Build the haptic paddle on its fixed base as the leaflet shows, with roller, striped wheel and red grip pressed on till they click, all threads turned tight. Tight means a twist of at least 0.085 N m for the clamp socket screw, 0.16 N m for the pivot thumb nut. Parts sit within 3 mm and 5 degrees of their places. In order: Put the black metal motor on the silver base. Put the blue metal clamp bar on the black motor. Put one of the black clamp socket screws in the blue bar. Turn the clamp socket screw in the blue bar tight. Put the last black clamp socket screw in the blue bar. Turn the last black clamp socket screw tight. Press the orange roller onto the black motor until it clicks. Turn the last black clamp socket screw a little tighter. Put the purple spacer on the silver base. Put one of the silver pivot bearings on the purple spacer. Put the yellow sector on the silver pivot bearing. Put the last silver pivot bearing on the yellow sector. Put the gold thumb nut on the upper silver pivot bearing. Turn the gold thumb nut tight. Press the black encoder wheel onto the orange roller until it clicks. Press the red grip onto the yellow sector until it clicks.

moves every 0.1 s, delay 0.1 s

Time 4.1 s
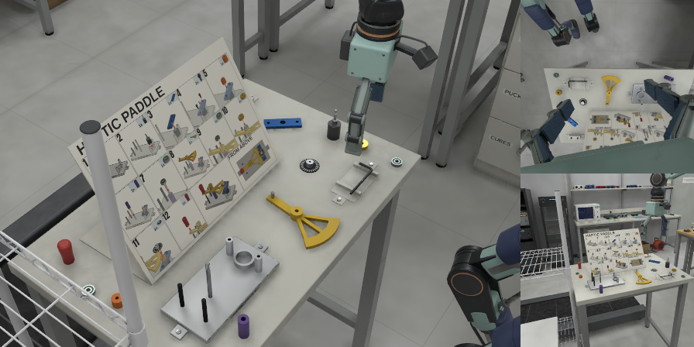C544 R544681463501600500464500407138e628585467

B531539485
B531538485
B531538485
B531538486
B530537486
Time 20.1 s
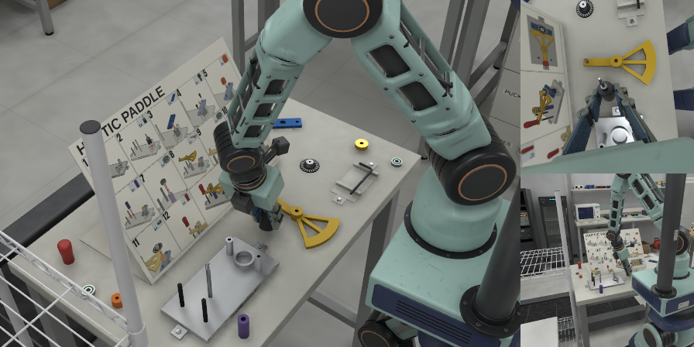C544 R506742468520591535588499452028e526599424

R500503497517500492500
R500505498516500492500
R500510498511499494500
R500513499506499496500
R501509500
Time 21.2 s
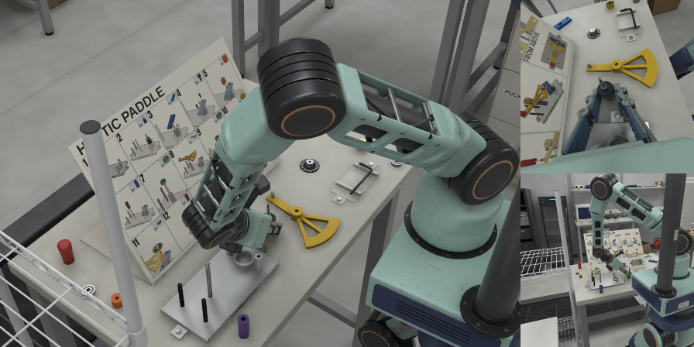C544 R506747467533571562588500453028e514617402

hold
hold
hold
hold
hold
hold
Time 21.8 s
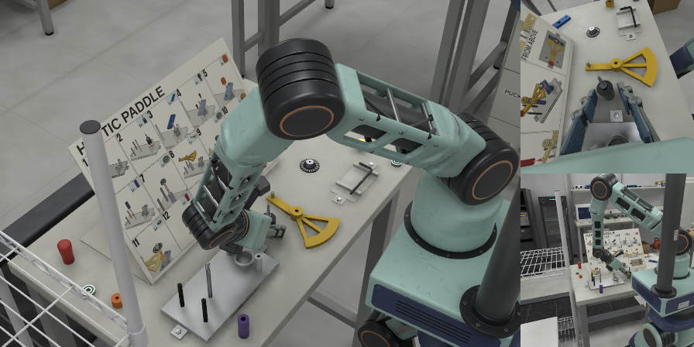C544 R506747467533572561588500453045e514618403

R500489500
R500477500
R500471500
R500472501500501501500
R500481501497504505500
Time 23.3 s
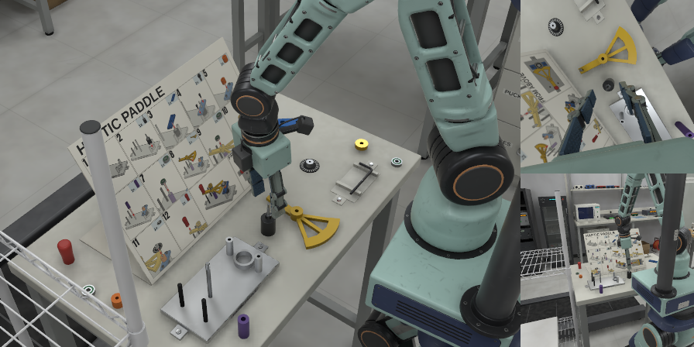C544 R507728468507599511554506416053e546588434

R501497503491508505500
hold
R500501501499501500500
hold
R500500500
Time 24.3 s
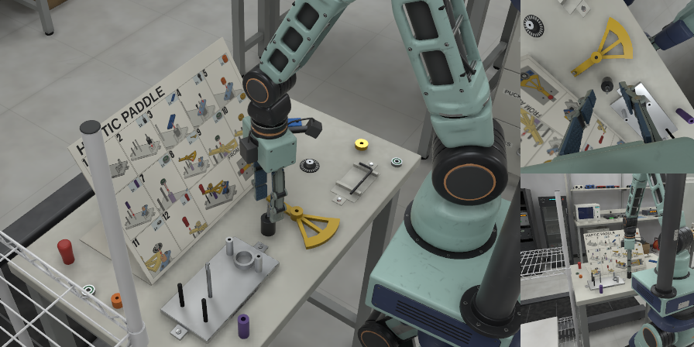C544 R507734469501600500546500411053e545588441

R500524500e478512507
R501516500e487508506
R501507500e494504504
Re499501502
hold
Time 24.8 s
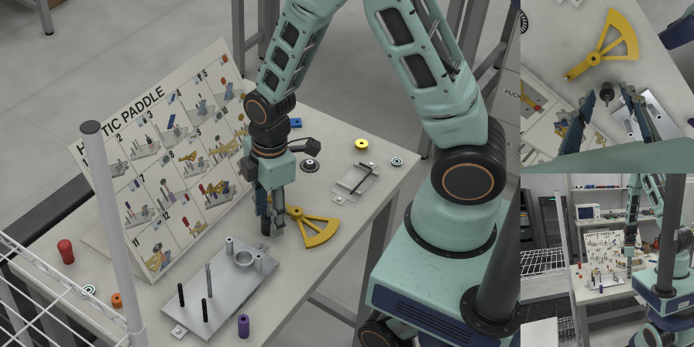C544 R507743469501600500546500411053e536594445

R500500500500500500460
R500500500500500500460
R500500500500500500460
R500500500500500500460
R500500500500500500470
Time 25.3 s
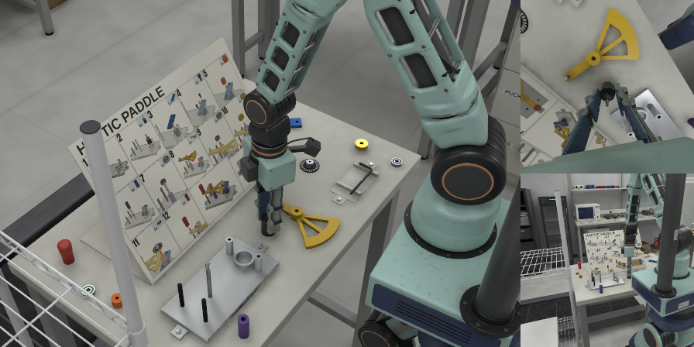C544 R507743469501600500546500411029e536594445

hold
hold
hold
R500494500
R500488500500502500500
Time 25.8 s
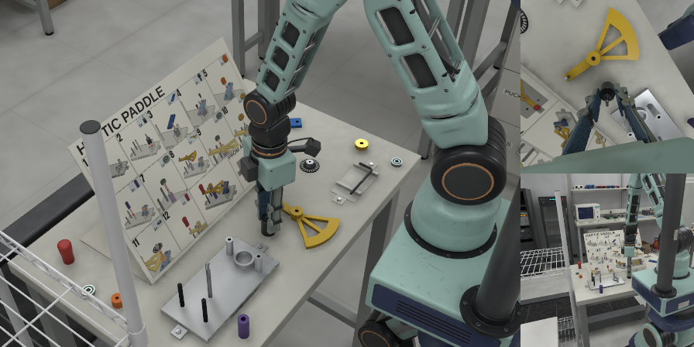C544 R507743469501600500546500411028e536594445

R498484496500510500500
R495483491500519500500
R491482485500527500500
R489483480500531500500
R488486477500533500500
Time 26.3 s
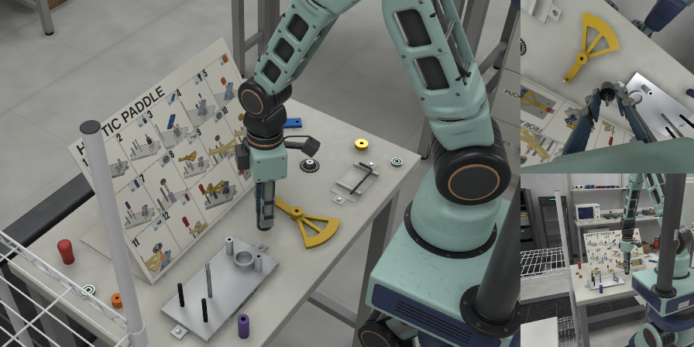C544 R505734464501600500515500401028e541590438

R488488475499534500500
R487490474499534500500
R487493475500532500500
R488500478500526500500e495504481
R491507483500517500500
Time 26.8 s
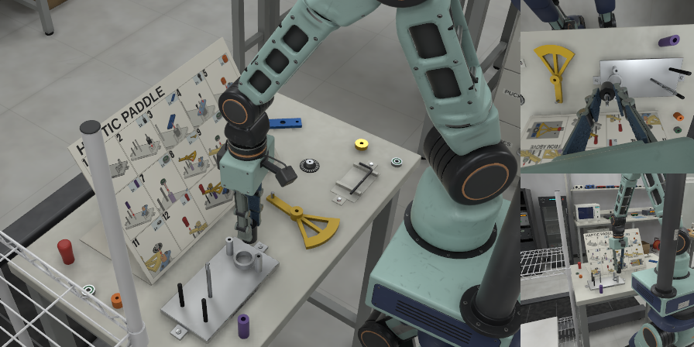C544 R497729451501600500455501411028e544589427

R495512491500508501500
R499513498
R501512500499500500500
R500510501
R499506500500500500500
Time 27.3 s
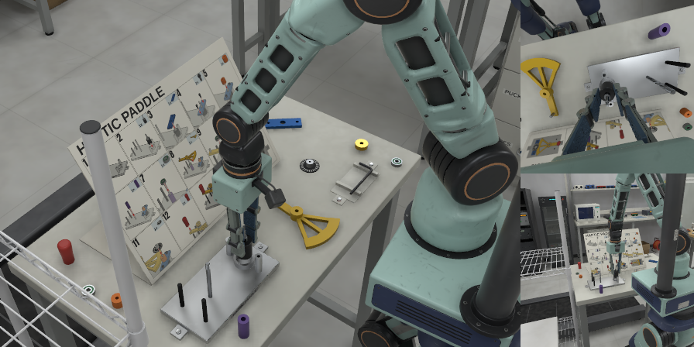C544 R496736448501600500446500416028e538592424

R500501500
hold
hold
R500504500
R500508500
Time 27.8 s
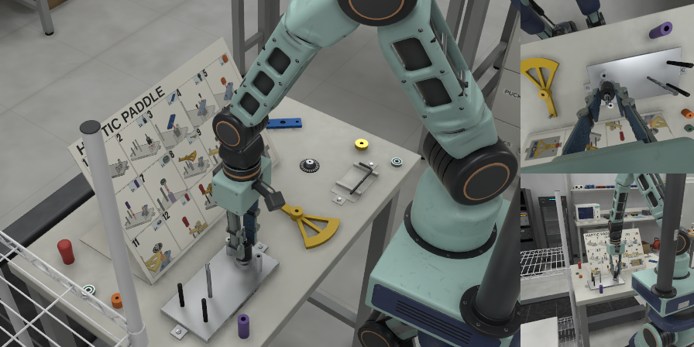C544 R496737448501600500446500416028e536593424

R500510500
R500508500
R500504501
R500501500
hold
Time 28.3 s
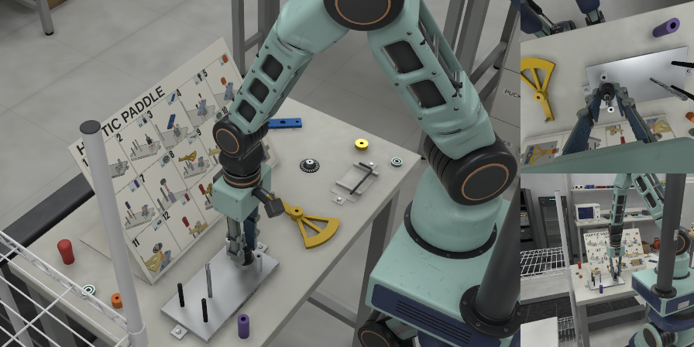C544 R496740448501600500445500416028e533594425

hold
R500501500500500500513
hold
hold
hold
hold
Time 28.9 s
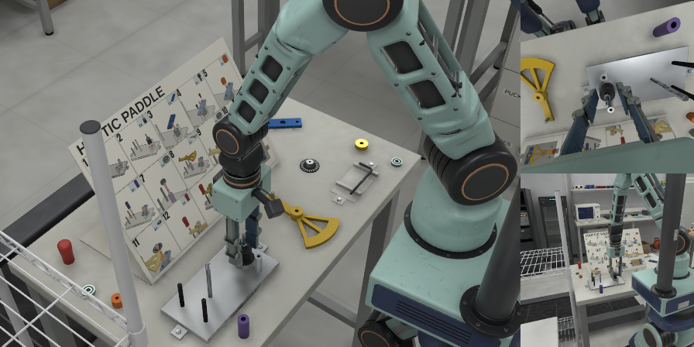C544 R496741448501600500445500416042e533595425

hold
R500486500
R500472500
R500464500
R501465502
R502469511500497500500
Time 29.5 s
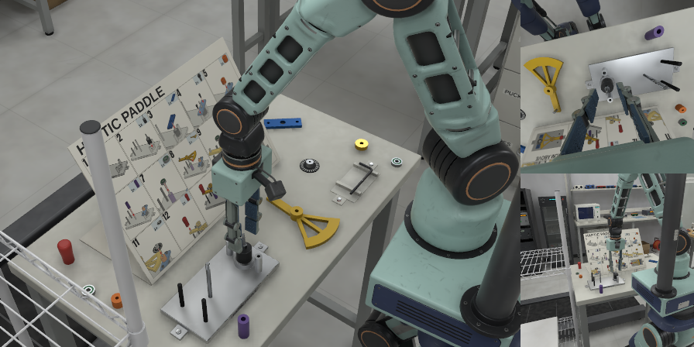C544 R495729448500600500446500416042e542590424

R504473522500495500508
R507481536500493499500
R508486547500492499500
R509492551500491500500
R510496552500491500500
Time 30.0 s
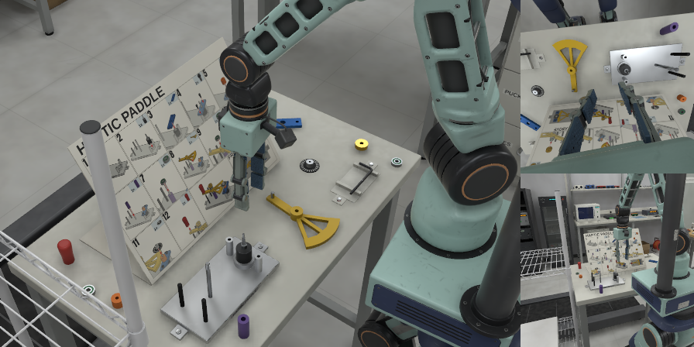C544 R499717465500600499456499410050e552585430

R510498552501491500500e486505513
R509500551501491500500e484507514
R509502552501491500500
R510504552501492499500
R510506552501492500500
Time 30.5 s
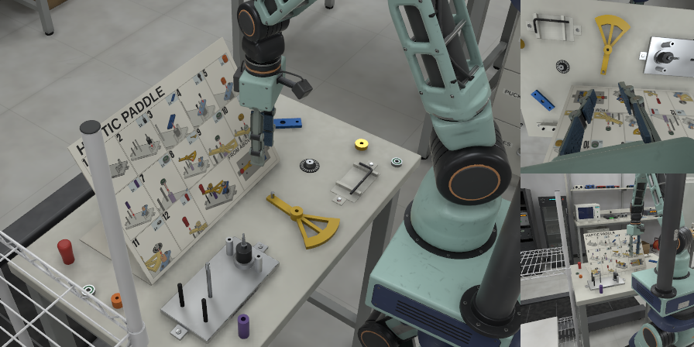C544 R505717493500600499472499404050e545588440

R509507552501491500500
R509508552501491500500
R509510550501491500500
R510512550501491500500
R509514549501492500500
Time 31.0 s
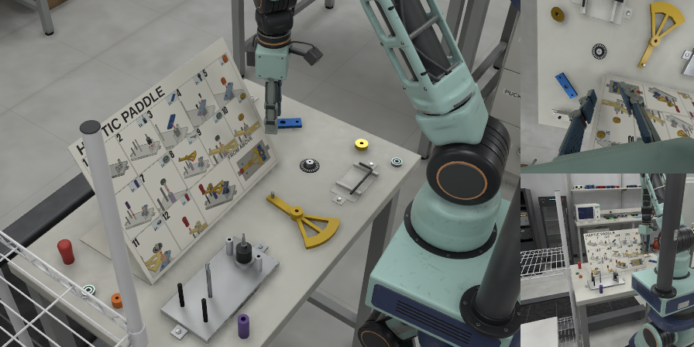C544 R511721522501600499488499401050e537596456

R509517549501492501500e490522534
R509520547501491501500
R508525543501493500500
R507530537501495500500
R504529524501497501500
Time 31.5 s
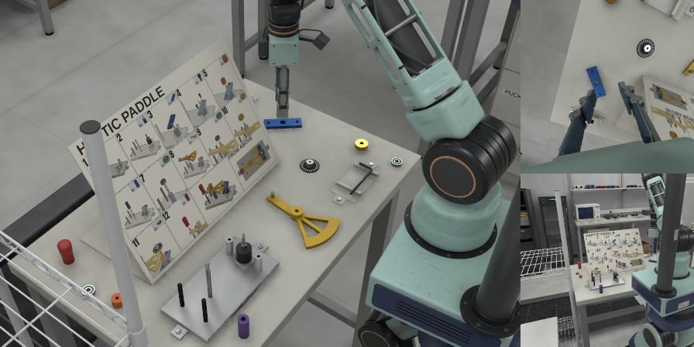C544 R516733547501600498503498400050e532609477

R502524512
R500513504
R499504501501500500500
hold
hold
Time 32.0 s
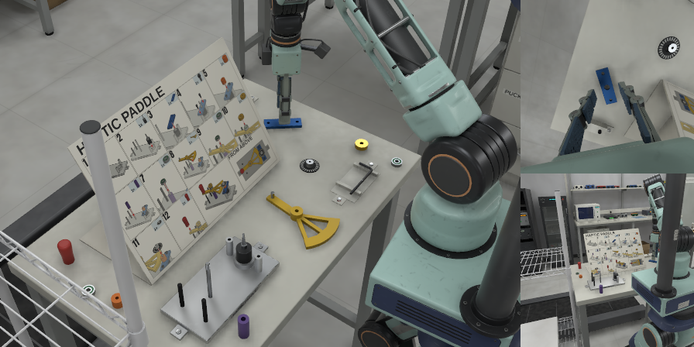C544 R517741552500600499505499400050e531617485

R500508500
R500516500
R500517500
R500513500
R500506500
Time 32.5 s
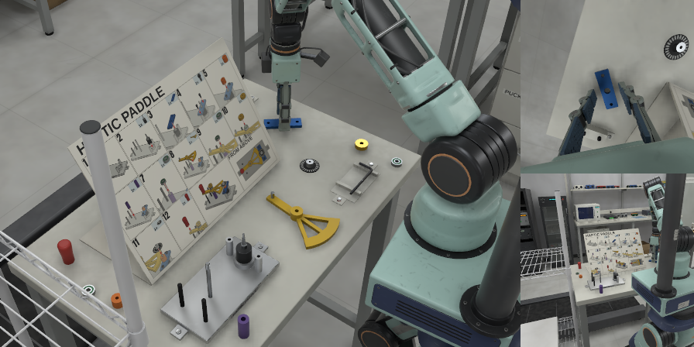C544 R517747552500600499505499400050e530620487

hold
R500500500
R500500500501500500460
R500500500500500500460
R500500500500500500460
R500500500500500500460
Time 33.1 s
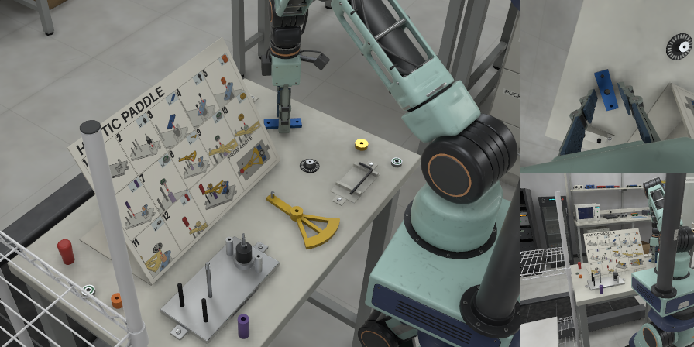C544 R517748552500600500505500400043e530620487

R500500500500500500469
hold
hold
hold
hold
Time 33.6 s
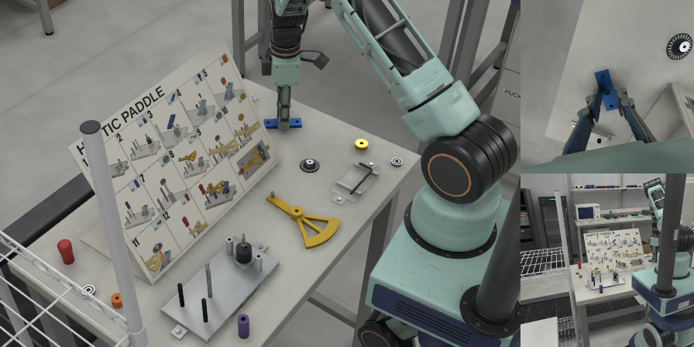C544 R517748552500600500505500400027e530620487

hold
R500494500
R501487499
R505476495500503500500
R510467489500506500500e505477481
R511462479500508499500
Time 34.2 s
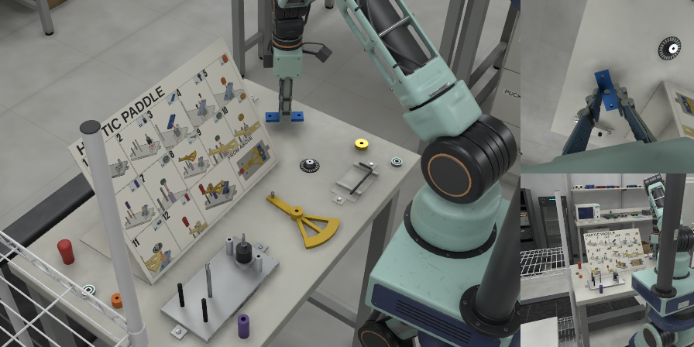C544 R518741551500600500502500400027e532617485

R509463470500508499500
R506468463499509499500
R504472457499509500500
R500477454499509500500
R498481451499509499500
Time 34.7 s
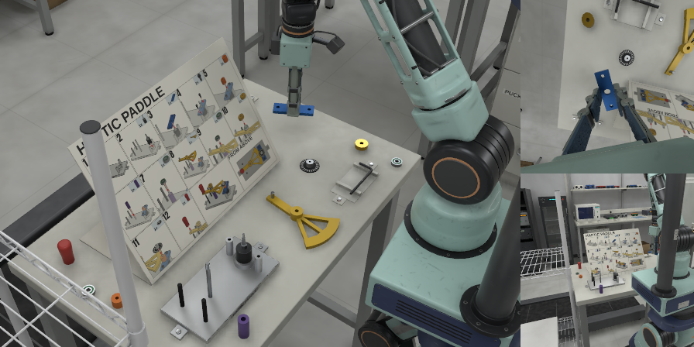C544 R522723532500600501485501401027e537600466

R496485450499509499500
R494487450499509500500
R494490450499508500500
R492492449499508499500
R491494450499509499500
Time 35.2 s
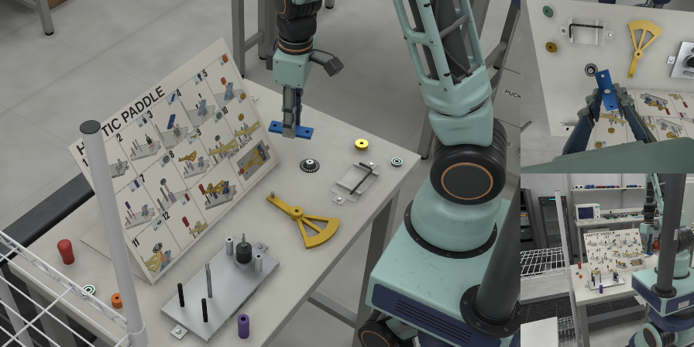C544 R519715504500600501469501405027e548588447

R490496450499509500500
R489498450499509500500
R488499449499509500500
R487501449499509500500
R486503451499509500500
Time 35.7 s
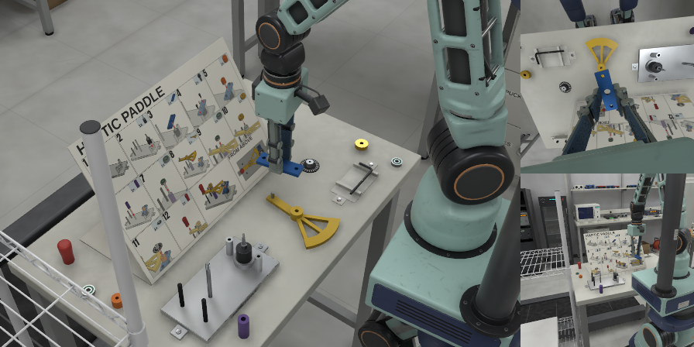C544 R512714477501600501454501411027e559583436

R483506451499509500500
R481509453499509500500e491503485
R479514458499507501500
R476518463499505501500
R479518477
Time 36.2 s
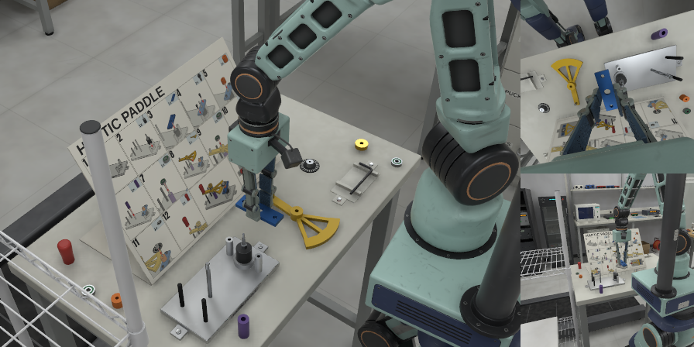C544 R502719452501600501441501419027e557584429

R483516489
R490510497
hold
hold
hold
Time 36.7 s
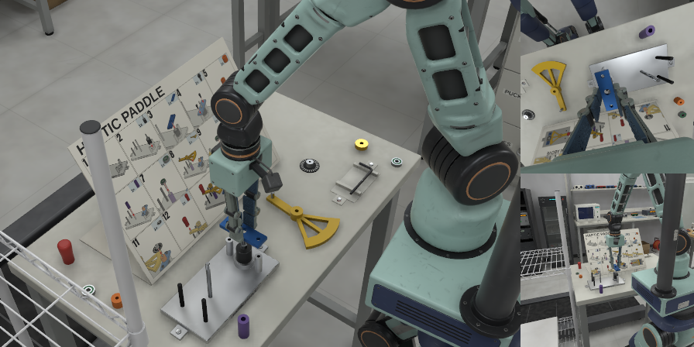C544 R496725448501600500440500420027e547588425

R500508500500501500500
R500516500
R500518500
R501513501
R501507501
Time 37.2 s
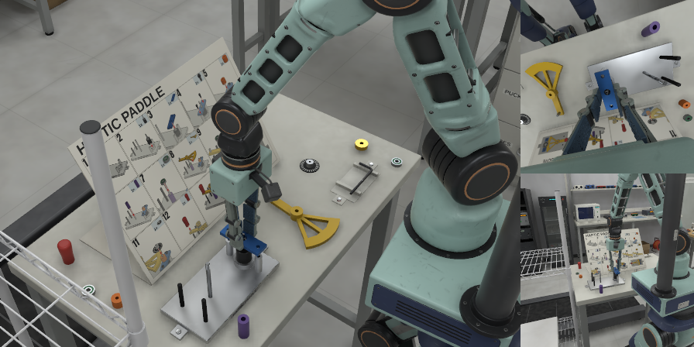C544 R496731448501600500439501421027e542590424

R500502500
hold
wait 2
R499500499
hold
hold
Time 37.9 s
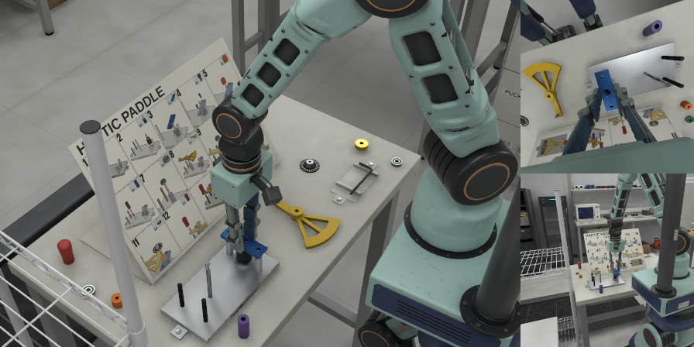C544 R495732447501600500439500420027e540590425

hold
R500503501
R500507501
R500508500
R500507499
hold
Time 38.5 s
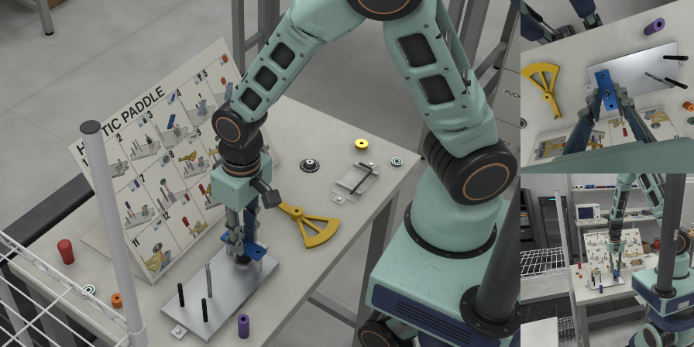C544 R495735448501600500439500421027e538592425

R500502500
hold
hold
R500502500500500500511
hold
hold
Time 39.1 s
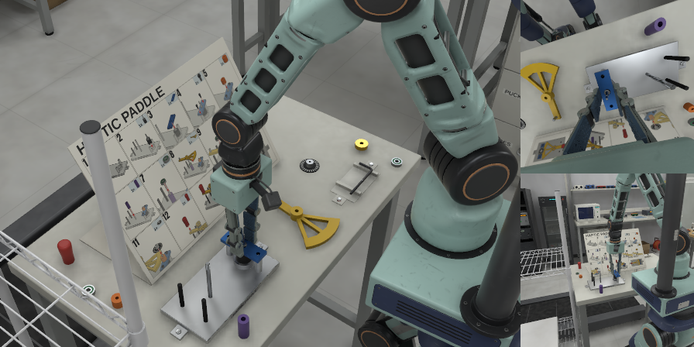C544 R495735447501600500439500420029e538592425

hold
hold
hold
R500490500
R500481500
R500476500
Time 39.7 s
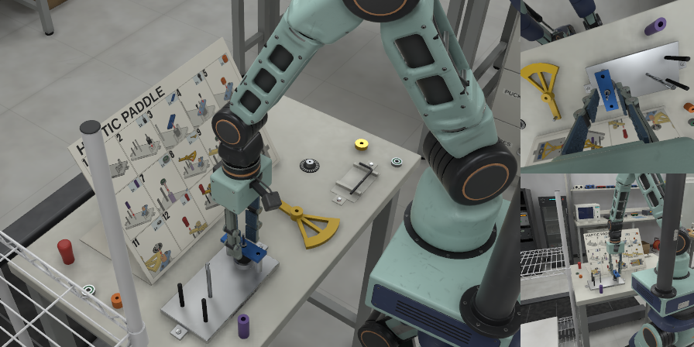C544 R495734448501600500439500421038e539591425

R503476501500499500500
R516475506500495500500
R529474514500491500486
R532476526500489500500
R529480537500488499500
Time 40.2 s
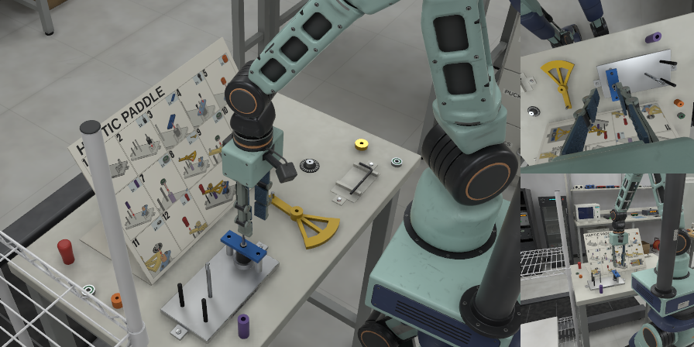C544 R502720450500600500445500416037e556584428

R523486544500488499500
R519489549501488499500
R513493552501488499500
R509496554501488499500
R506499553501489499500
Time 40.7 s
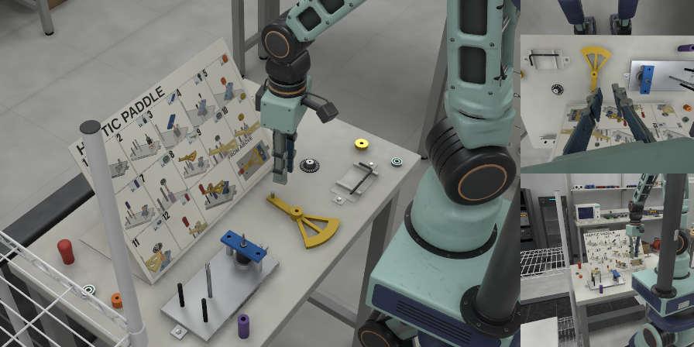C544 R514712474500600499466499406024e565582436

R504501553501488500500e468508509
R501503553501488500500
R498504552501488500500
R497505553501488499500
R495507553501488500500
